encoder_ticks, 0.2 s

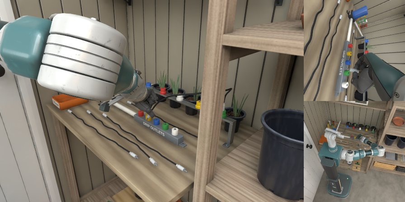R joints 78 64 -107 111 33 -26 6, 553 -199 106, 49 -24 -84, 44 90 1, 0, tips 15 38 105, 19 57 108, 6 45 63, -10 43 56, -22 41 51. Torso joints 751. Base. Camera 113 -748 480, 57 71 -41, 78 -63 -2
2941,2777,828,3309,2428,1749,2119,0,15,38,105,19,57,108,6,45,63,-10,43,56,-22,41,51,751,0,0,2048

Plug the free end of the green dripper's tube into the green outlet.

2825,2785,924,3310,2175,1768,2179,0,23,65,82,26,28,83,7,45,63,-10,43,55,-21,41,52,751,0,0,2048
